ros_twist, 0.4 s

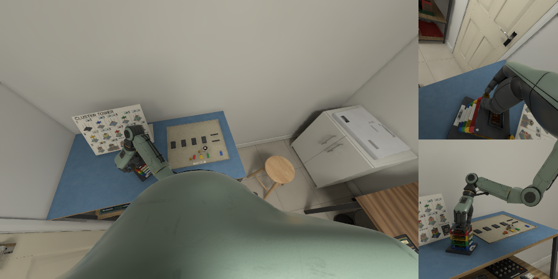R 474 361 158, 1 0 -100, -47 88 0, 5, tips 20 39 149, 21 74 150, 8 53 89, -13 48 80. Base. Camera 98 -14 941, 52 -11 -85, -20 -98 0

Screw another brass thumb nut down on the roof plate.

twist: {linear: {x: -0.001, y: 0.001, z: 0.000}, angular: {x: 0.00, y: 0.00, z: -1.00}}
gripper: {position: 0.000}
thumb: {thumb_x: 0.004, thumb_y: 0.025, thumb_z: -0.008}
index: {index_x: 0.003, index_y: -0.024, index_z: -0.009}
middle: {middle_x: 0.000, middle_y: -0.001, middle_z: -0.009}
ring: {ring_x: 0.000, ring_y: 0.000, ring_z: -0.010}
cmd_vel: {linear: {x: 0.000, y: 0.000}, angular: {z: 0.000}}
